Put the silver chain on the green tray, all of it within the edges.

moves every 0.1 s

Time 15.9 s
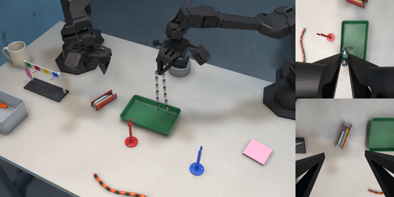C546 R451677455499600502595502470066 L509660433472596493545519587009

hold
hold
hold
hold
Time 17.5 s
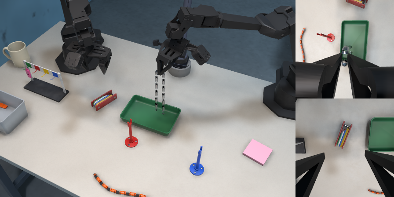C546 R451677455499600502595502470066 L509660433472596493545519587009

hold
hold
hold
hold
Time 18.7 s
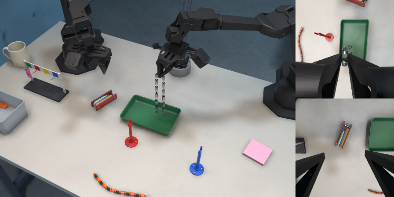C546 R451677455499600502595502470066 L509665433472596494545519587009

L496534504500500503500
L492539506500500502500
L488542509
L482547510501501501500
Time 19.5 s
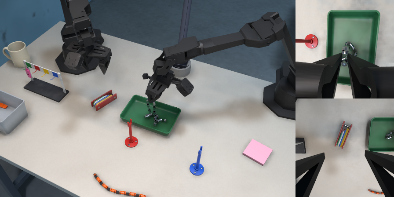C546 R451677455499600502595502470066 L500699437476597496546515588009

L466540513500500501500
L466535512500501501500
L469530510
L474521508
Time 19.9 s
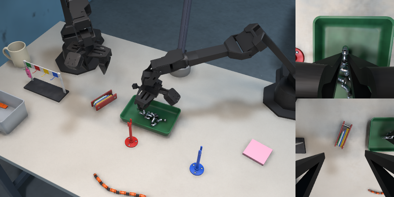C546 R451677455499600502595502470066 L491713441477597497547514587009

L480513506500500501500
L486504504
hold
hold
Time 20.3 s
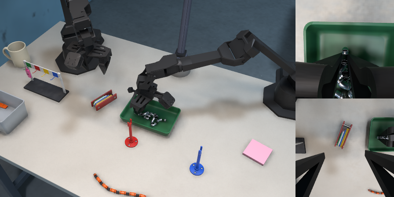C546 R451677455499600502595502470066 L488718442478597497547513587009

hold
L496492501500500502519
hold
hold
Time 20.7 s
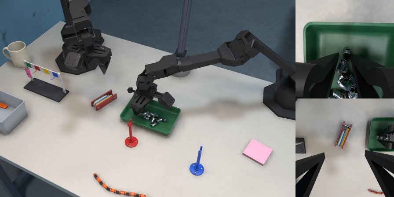C546 R451677455499600502595502470066 L488718442478598497547513587024

hold
L496488501500500503507
L497480501
L499470502500500503511
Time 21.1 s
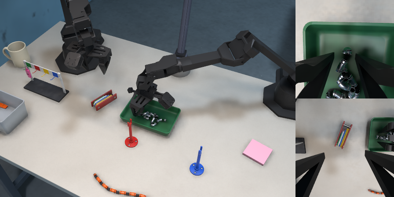C546 R451677455499600502595502470066 L488718442478598497547513587039

L502454502
L504437503500500504513
L505424503
L507420504499500506512
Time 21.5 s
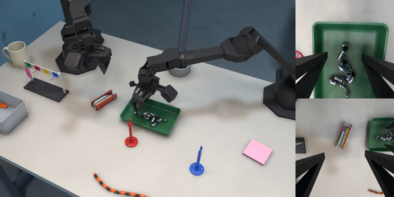C546 R451677455499600502595502470066 L491708443480598497547512588061

L510422505
L512428505
L509442504
L505458503
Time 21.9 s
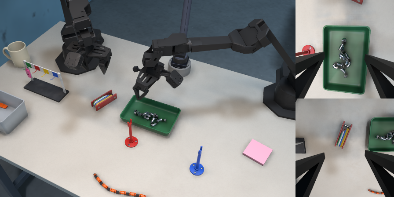C546 R451677455499600502595502470066 L494693444479598497547513587066

hold
hold
hold
hold
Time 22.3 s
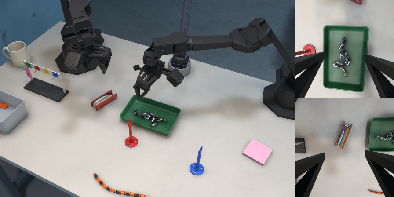C546 R451677455499600502595502470066 L495693444479598497547513588066

hold
L500478501
hold
hold
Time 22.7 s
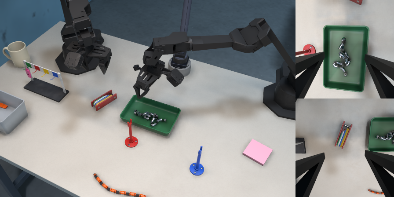C546 R451677455499600502595502470066 L495693444479598497547513588066

hold
hold
hold
hold
hold
hold
hold
R499493499
hold
L500478501
done
